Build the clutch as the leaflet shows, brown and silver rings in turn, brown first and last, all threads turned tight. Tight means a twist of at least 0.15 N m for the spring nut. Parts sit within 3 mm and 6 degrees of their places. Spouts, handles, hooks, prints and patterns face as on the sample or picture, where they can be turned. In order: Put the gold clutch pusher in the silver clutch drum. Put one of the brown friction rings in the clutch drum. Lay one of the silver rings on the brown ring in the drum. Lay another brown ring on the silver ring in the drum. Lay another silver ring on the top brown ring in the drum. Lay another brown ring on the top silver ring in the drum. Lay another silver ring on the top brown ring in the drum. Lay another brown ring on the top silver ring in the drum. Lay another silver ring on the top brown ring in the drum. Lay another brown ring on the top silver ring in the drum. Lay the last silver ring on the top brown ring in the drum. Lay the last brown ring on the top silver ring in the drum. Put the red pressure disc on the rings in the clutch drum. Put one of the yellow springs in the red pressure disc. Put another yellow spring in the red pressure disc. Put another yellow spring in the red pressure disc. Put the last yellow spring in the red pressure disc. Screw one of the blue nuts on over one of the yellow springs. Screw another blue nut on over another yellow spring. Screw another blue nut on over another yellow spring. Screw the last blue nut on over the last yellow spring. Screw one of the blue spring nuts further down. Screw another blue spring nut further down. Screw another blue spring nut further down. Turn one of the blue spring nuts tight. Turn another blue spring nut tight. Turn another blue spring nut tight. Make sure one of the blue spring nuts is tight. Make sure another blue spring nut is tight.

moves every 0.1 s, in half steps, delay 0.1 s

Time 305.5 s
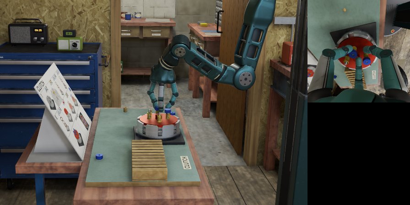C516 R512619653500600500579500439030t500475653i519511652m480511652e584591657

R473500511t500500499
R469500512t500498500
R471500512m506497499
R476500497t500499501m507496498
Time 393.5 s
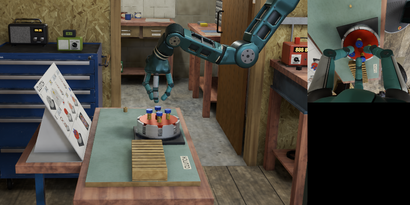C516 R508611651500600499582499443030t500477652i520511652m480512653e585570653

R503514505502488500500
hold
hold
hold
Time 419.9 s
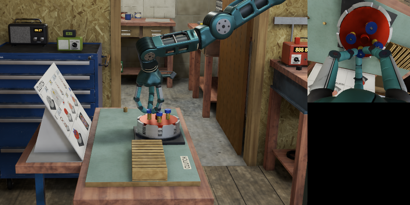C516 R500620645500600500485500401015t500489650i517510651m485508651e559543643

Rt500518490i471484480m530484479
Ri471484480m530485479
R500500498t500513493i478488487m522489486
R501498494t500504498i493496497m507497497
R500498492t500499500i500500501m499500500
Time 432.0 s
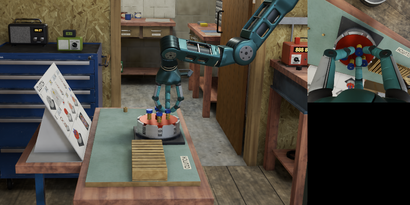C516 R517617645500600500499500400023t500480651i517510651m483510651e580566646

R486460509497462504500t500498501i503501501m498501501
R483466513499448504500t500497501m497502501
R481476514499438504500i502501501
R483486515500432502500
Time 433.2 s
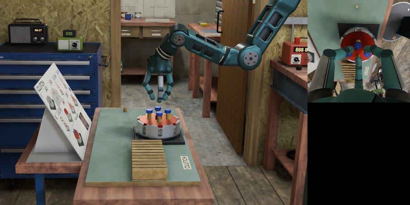C516 R509611652500600499593500463030t500477652i520512652m480512652e588572655

R498512502500486500500
hold
hold
R502508500
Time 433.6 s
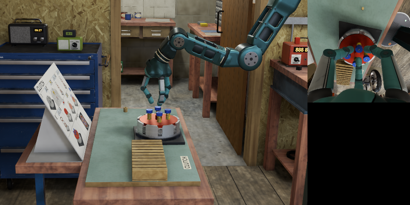C516 R508614653500600500597500475030t500477652i520512652m480512652e588572656

R502516500
R502522500
R500522500
R500520500
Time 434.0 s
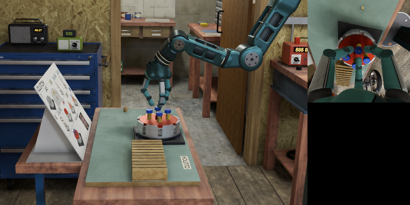C516 R508616653500600500597500475030t500477652i520512652m480512652e589573656

R500514500t500502500i498499500m502499500
R498508500t500504500i496498500m504498500
R498504500500502500500
Rt500504500i496498500m504498500
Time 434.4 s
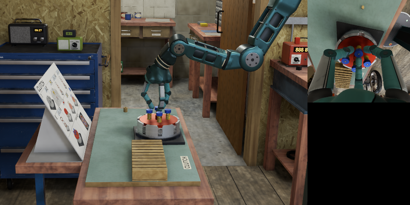C516 R508620653500600500597499475027t500478652i519511652m481511652e590573656

R500498500500506500500t500504500i496498500m504498500
R500498500500528500500t500504500i498499500m502499500
R500500502500554500500t500499500
R500500500500580500500t500508496i487493493m513493493
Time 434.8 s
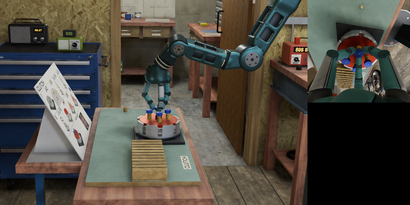C516 R508620653500600499594499466020t500482652i516509653m484509653e589572656

R500500500502598500500t500517491i477487485m523487485
R498500500502606500500t500519490i476486484m525486483
R498498502500606500500t500520489i476486484m525485483
R498498502500592500500t500521488i474485481m527484480
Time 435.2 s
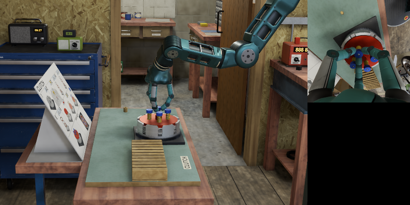C516 R508620653500600500555500417017t500484652i514508652m485509652e583568651

R498498502500572500500t500523486i471484478m530483478
R498496502500542500500t500522487
R500496502500518500500
hold
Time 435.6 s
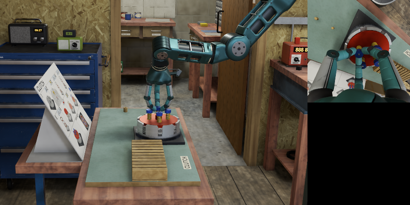C516 R508620653500600500508500400016t500484651i514508652m485508651e574562649

hold
R500498502500500500500t500517491i477487485m523486485
R500498502500494500500t500506497i492495496m508495496
R500498502500464500500t500499500i501500500m499500500
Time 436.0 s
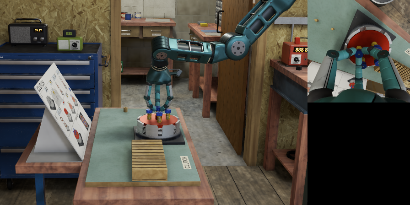C516 R508620653500600500507500400016t500484651i514508652m485509652e574562649

R500498502498430500500t500499500
R500498502498404500500t500498500i501500500m499501500
R500500500500392500500t500502499i494497497m505497498
R500500500500394502500t500512495i482490490m517490491
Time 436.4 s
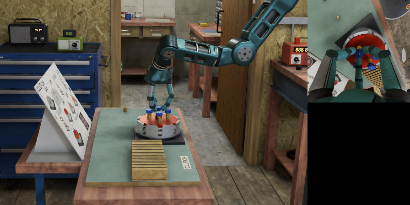C516 R508619653501600499556499417022t500482651i517510653m483510652e581567651

R500500500500408502500t500520489i472484481m528484481
R500500500500444502500t500522487i470483478m530483478
R500500500500484502500
R502500500500534500500t500520488
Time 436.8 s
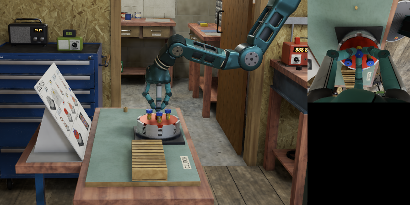C516 R508620653500600500590500457016t500485650i515509651m485509652e588572655

R502500500500572500500
R502500500500598498500
R502500500500608500500
R500500500500606500500
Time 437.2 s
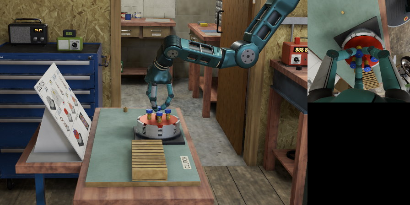C516 R508620653500600499556499417016t500485650i514508651m485509651e584569652

R500498502502594500500
R500498498500558500500
R498498498500524500500
hold
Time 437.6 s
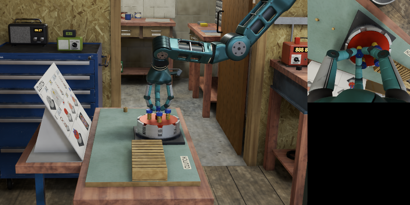C516 R509620653499600500507500400016t500486650i514508651m484509652e575562649

hold
Rt500515493i477488486m524487485
Rt500505498i492496496m509495496
Rt500499500i501500500m499500500
hold
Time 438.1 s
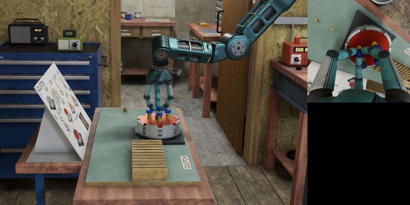C516 R508620653500600500506500400017t500484651i515509652m484509652e574562649

Rt500499500i501501500m498501500
Rt500498499i501501499
Rm498501499
hold
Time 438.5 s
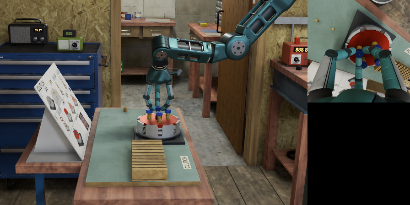C516 R508619653500600500506500400022t500482650i517510652m482510652e574562649

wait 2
R500498500t500501500
R500490500
R500480500500498500500t500499501i502501501m500500501
R501466496500490498500t500498501
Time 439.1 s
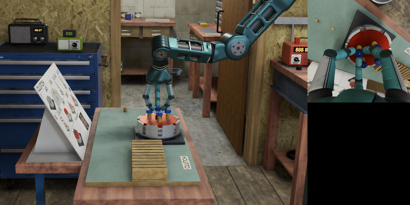C516 R508619653500600500506500400024t500482650i517510651m481511651e574562649

R502458490500478498500t500496502m499500501
R500456482500460500500t500496502i502501501
R501462478498446500500
R502474472498436500500t500498501
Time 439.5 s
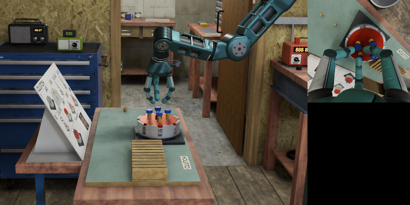C516 R508611651500600500521500402027t500479652i519511652m480511652e576563649

R502486470498430500500
R503498468500426500500t500499500
R503502468500426500500
R503506468500426502500
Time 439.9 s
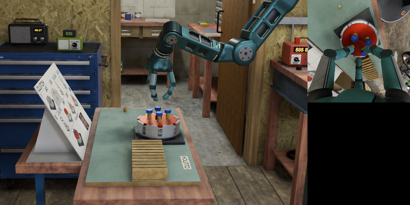C516 R509607645501600499564499423029t500477652i520512653m480511652e581567648

R503512468500428502500
R502518472500436502500
R503524476500446502500
R501524484500462502500
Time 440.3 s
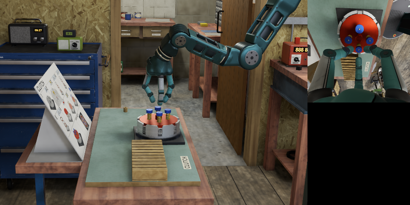C516 R509610638501600500593499464030t500476652i520512653m480511652e586570649

R502520490500476500500
R501512496498488500500
hold
hold
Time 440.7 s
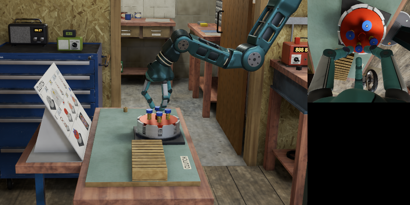C516 R509614636500600500599500484030t500476652i520512653m480511652e588572650

hold
R500506500502500500500
R500514500
R500522500
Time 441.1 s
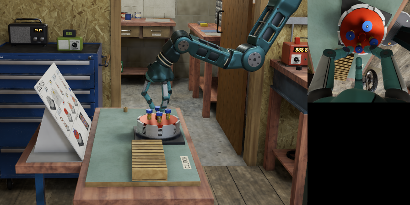C516 R509614636500600500599500484030t500476652i520512653m480511652e589572650

R500524500
R500520500
R500514500t500503500i497499500m502499500
R500508500t500505500i496497500m504498500
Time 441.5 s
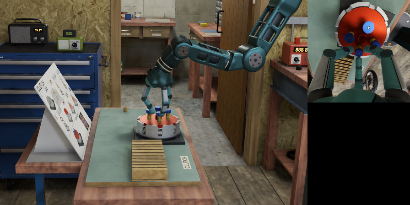C516 R509619636500600500599500484030t500476652i520511652m480511652e589572650

R500504500i496498500
R498502500500502500500t500505500i496498500m504498500
R498500500500506500500t500505500i498499500m504497500
R498500500500528500500t500505500i500500499m500500499
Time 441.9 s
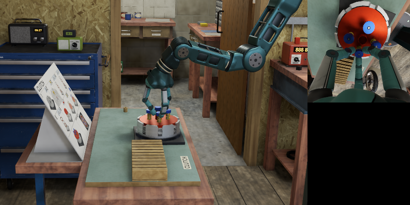C516 R509620636500600500599500483021t500482652i516509653m483510653e589572650

R500500502500552500500t500504498i493496497m507496497
R500500500500580500500t500513493i481489489m519489489
R500500500500598500500t500521487i471483480m529483480
R500500500500608500500t500523486i470483478m531482477
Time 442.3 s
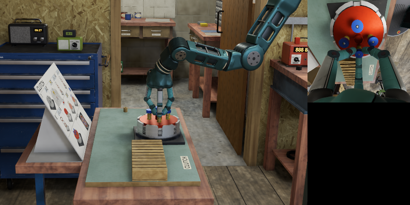C516 R509620636500600500583500444017t500484652i515509652m485509652e587570648

R500498500500606500500i470483478
R498498500502594500500m530483478
R498498498502574500500
R499496496500544500500t500519488
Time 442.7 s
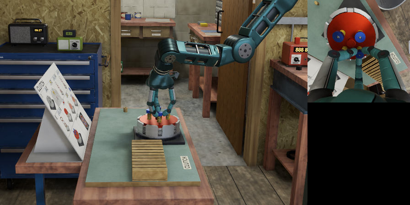C516 R510620637500600500528500404016t500487651i515509652m484509652e578563642

Ri470483478m532483477
hold
R498498500
hold
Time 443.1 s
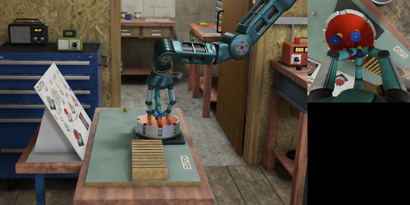C516 R509620636500600500517500401016t500486651i515508652m485509652e574560641

Rt500516491i476487485m524487484
Rt500506498i491495496m509495496
Rt500499500i501500500m499500500
Rt500499500
Rt500498499i501500499m498501499
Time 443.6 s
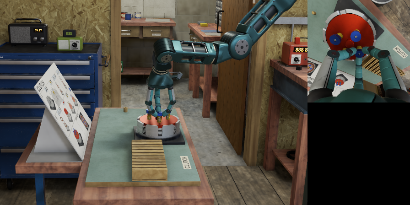C516 R509620636500600500517500401018t500484652i516509653m484509652e574560641

Rt500498499i501500499
Rt500496500i502501499m497502500
Rt500497500
hold
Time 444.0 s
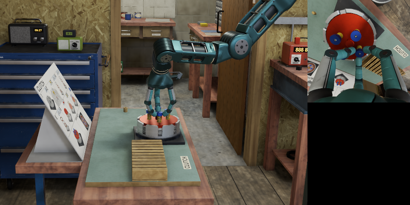C516 R509619636500600500516500401025t500481651i519511652m482511652e574559641

Rt500499500
Rt500498501i501501501
Rt500497501
R500498500
R500490500t500498501
R500480500500498500500
R500466502500490500500
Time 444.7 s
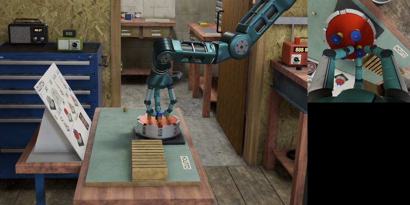C516 R509619636500600500516500401030t500477652i520512653m480511652e574559641

R495456503500480500500
R490454508498464500500
R487462512498448500500
R485476513498436500500
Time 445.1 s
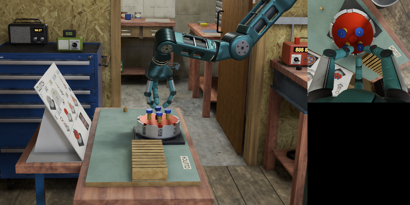C516 R508611637500600499530499405030t500476653i520512653m480511652e575561642

R483488513498428500500
R485496515498426500500
R485500515500426500500
R485506515500426502500
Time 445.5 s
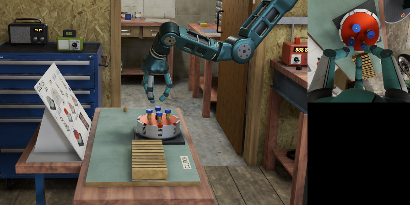C516 R505607640502600498571498430030t500476653i520512653m480511652e578564646

R483512515500426502500
R485520513502434502500
R488524510501444504500
R492524509500458502500
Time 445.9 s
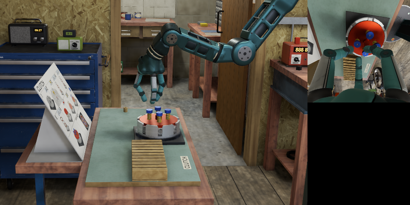C516 R501609642501600500596499474030t500476653i520512653m480511652e581567651

R497520505500474502500
R497512504500488502500
R500506500
hold
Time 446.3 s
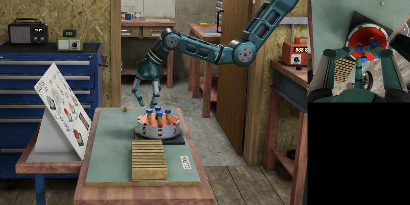C516 R500614644500600500600500495030t500476653i520512653m480511652e582568653

hold
R500506500
R502514500
R502522500
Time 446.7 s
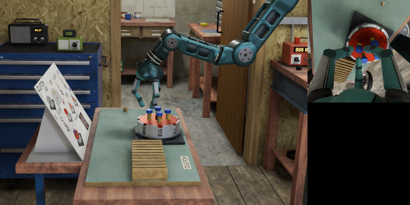C516 R500615644500600500600500495030t500476653i520512653m480511652e582568653

R500524500
R500520500
R500514500t500503500i497498500m502499500
Rt500505500i495497500m504498500
